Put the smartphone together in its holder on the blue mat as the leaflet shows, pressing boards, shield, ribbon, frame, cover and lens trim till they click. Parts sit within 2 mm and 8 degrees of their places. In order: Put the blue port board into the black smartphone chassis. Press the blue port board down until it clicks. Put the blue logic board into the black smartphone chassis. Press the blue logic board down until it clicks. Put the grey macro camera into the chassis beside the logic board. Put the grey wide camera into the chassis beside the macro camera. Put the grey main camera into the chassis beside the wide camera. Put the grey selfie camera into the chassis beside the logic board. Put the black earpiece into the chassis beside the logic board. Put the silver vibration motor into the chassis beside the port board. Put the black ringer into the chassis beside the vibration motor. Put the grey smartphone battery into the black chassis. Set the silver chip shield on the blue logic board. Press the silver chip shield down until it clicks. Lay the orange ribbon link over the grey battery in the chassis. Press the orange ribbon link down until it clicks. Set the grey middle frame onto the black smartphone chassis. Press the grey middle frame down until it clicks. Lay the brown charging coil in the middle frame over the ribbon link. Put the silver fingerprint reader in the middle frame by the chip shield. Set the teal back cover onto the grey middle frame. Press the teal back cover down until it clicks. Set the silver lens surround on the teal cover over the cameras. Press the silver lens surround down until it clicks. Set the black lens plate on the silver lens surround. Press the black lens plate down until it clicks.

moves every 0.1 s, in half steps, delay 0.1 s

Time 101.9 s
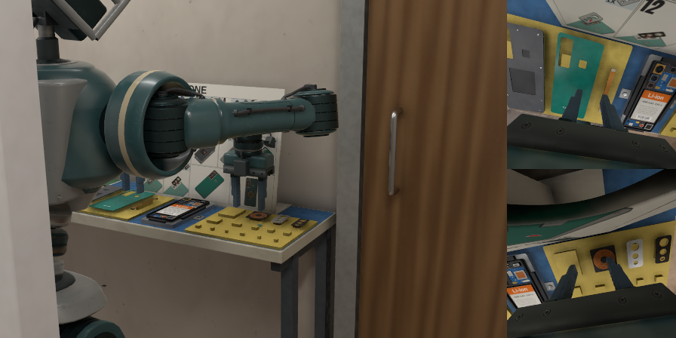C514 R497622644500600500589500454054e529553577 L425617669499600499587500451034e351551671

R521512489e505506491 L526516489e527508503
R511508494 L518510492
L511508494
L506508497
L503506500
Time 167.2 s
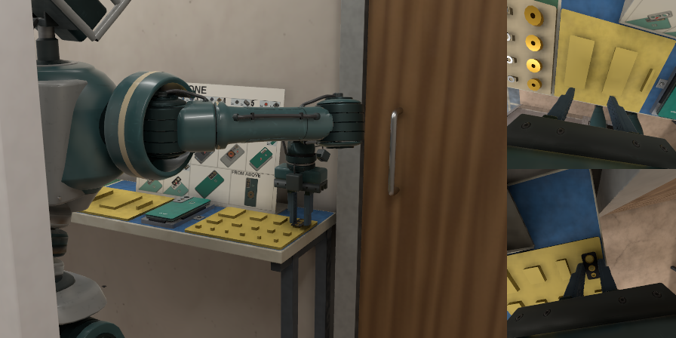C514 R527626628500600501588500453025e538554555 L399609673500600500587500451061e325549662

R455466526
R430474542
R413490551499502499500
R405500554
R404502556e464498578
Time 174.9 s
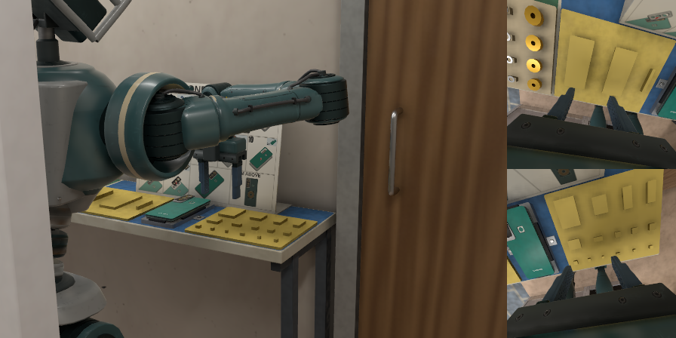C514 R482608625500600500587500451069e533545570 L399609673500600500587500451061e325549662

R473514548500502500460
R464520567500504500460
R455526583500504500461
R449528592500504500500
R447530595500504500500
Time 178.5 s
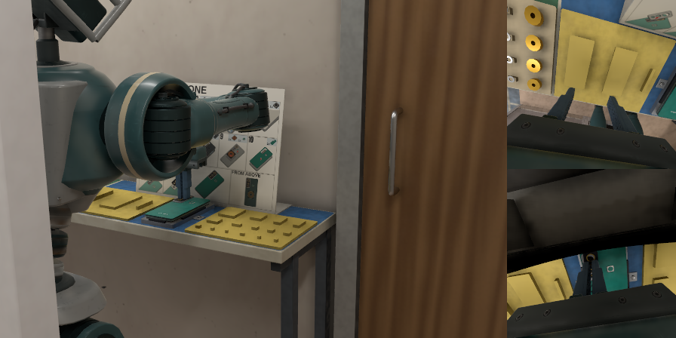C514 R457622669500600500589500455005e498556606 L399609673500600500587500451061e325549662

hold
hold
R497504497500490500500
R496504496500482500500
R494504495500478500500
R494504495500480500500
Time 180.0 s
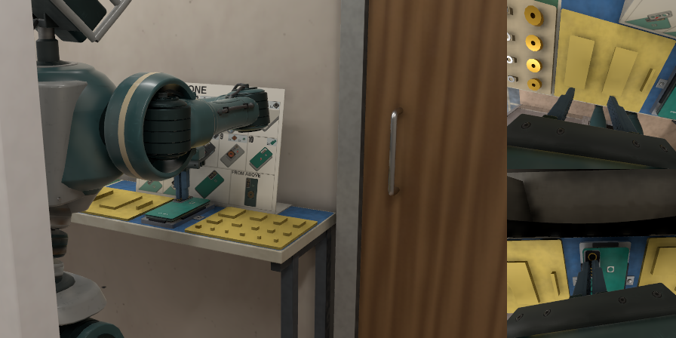C514 R456622668500600500595500470005e498556606 L399609673500600500587500451061e325549661

R499522499
R500524497
hold
R500524500
hold
hold
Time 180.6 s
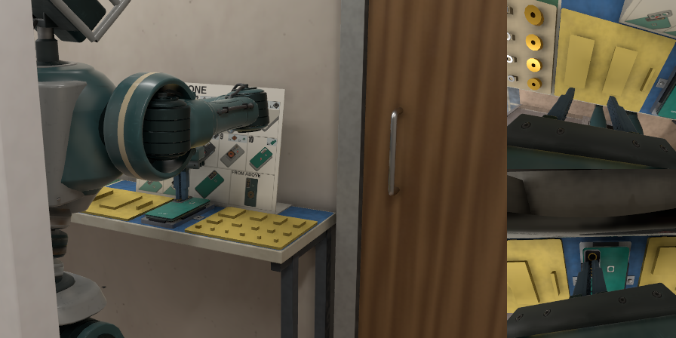C514 R455623668500600500595500470005e497556606 L399609672500600500587500451061e325549661

hold
R500518500
R501512499
R503506500
R503502500
R503498503
R503494503501502499514
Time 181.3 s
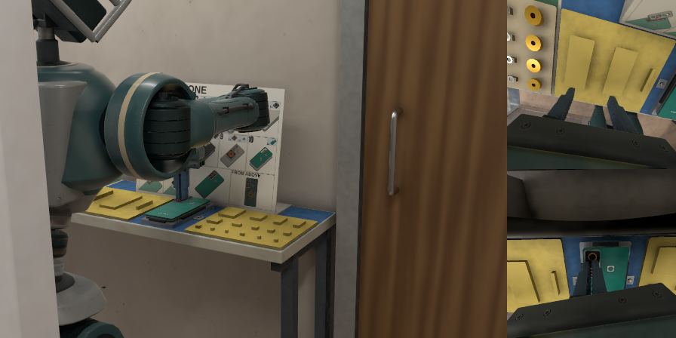C514 R456622668500600500595500470005e498556606 L399609673500600500587500451061e325550662

R503494503501512499500
R501494501500524500522
R501498501500528500500
R500500500500526500500
R500500500500518500500
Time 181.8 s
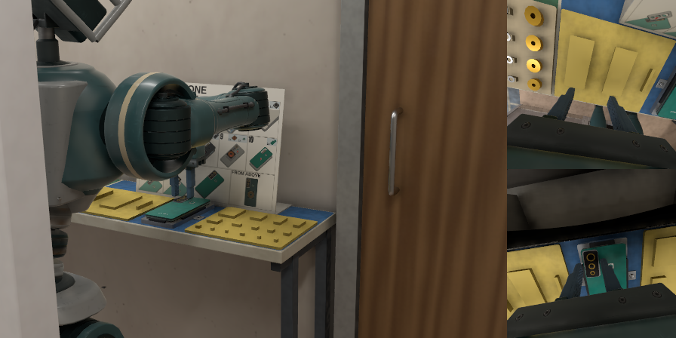C514 R456621668500600500590500455033e498555606 L400609673500600500587500451061e325549661

hold
R500500500
hold
hold
R500502497500500500475
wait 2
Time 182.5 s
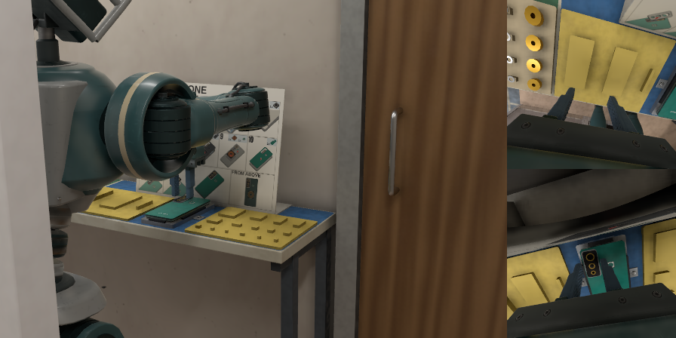C514 R456621668500600500587500450033e498555606 L399609673500600500587500451061e325549662

R500504500
hold
R500506500
hold
R499506499
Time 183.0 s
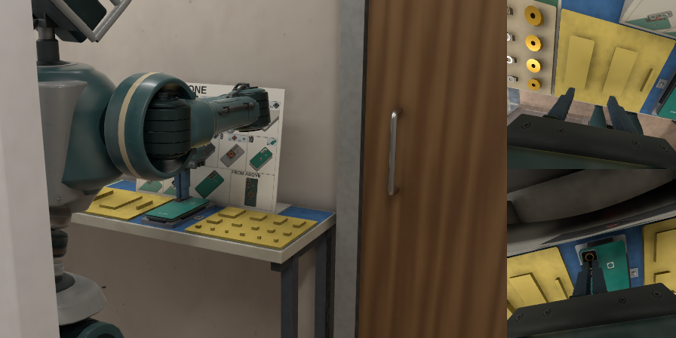C514 R456622668500600500587500450005e498556606 L399609673500600500587500451061e325549661

hold
hold
R497504497
R497504494
R495504493
R495504493
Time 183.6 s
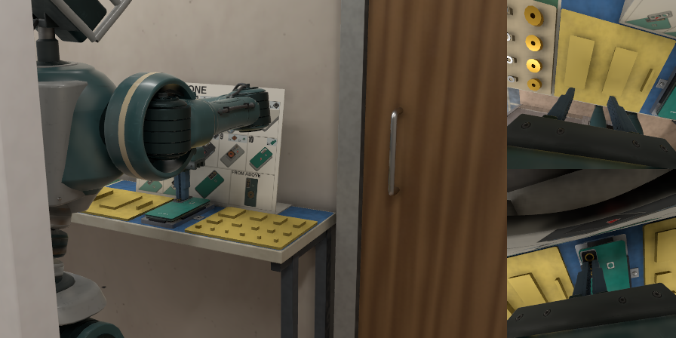C514 R456622668500600501587500450005e498556606 L399609673500600500587500451061e325549662

R497504494
hold
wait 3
R500496494500500500540
R502490491500500500540
R513486477500500500540
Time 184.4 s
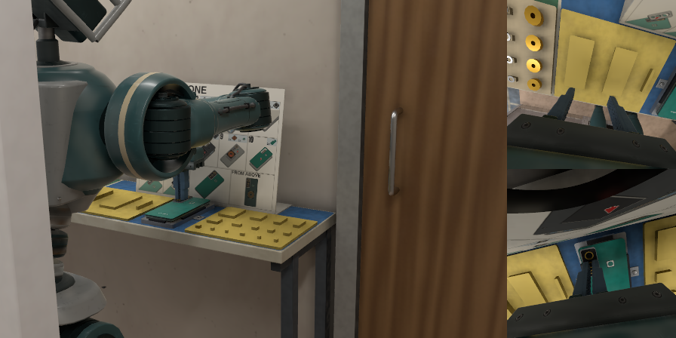C514 R455622667500600501587500450005e499556606 L399609673500600500587500451061e325549661

R525486461499500501540
R541484437499500501540
R550480421500500500536e577476445
R554476414e576474437
R554472414e573474431 Le499496499
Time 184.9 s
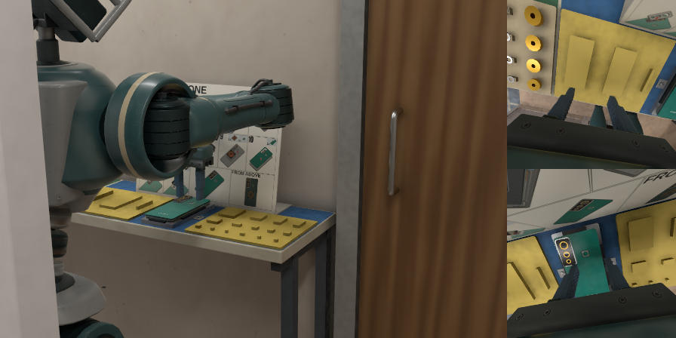C514 R463618654500600501587501450052e512552597 L400609673500600500587500451061e325549661

R555470412
R555470415
R548472422
R541478434
R530484452
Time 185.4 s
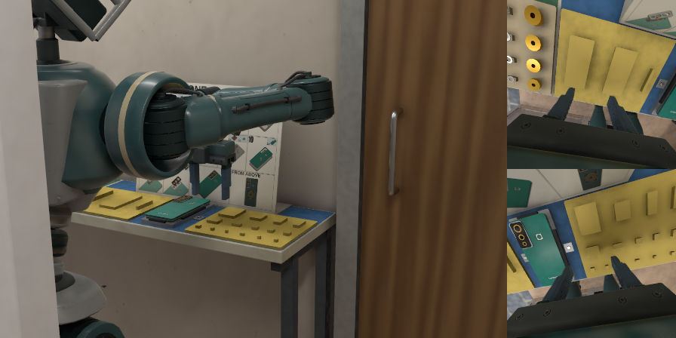C514 R477611633500600501587501450070e529547578 L399609673500600500587500451061e325549662

R521488468
R510492482
R505496491
R503500497
R501500499500498500500
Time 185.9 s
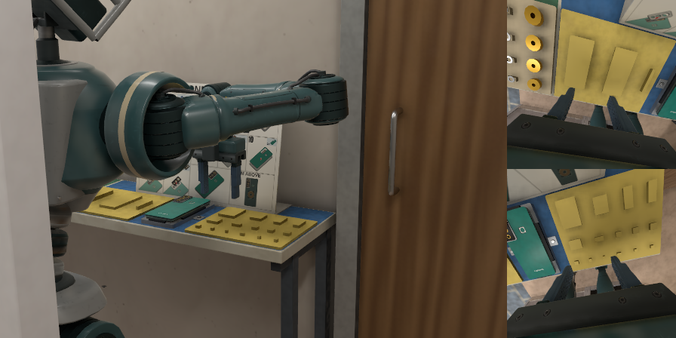C514 R481608625500600501587501450070e533545570 L399609673500600500587500451061e325549662

hold
hold
hold
hold
hold
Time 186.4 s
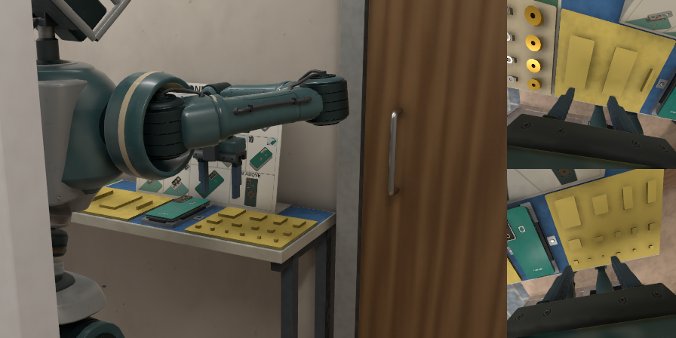C514 R482608625500600501587501451070e533546570 L399609673500600500587500451061e325549662

hold
hold
hold
hold
hold
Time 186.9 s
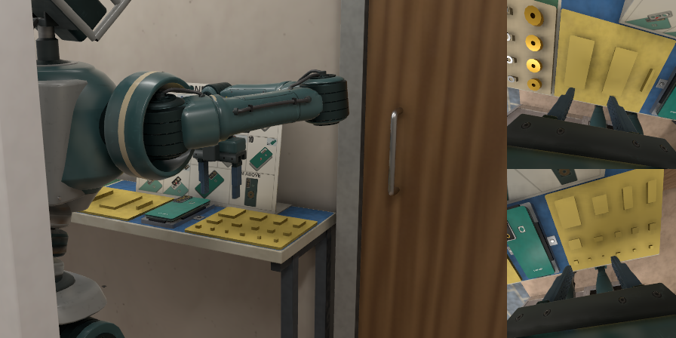C514 R482608625500600501587501451070e533546570 L399609673500600500587500451061e325549662

done
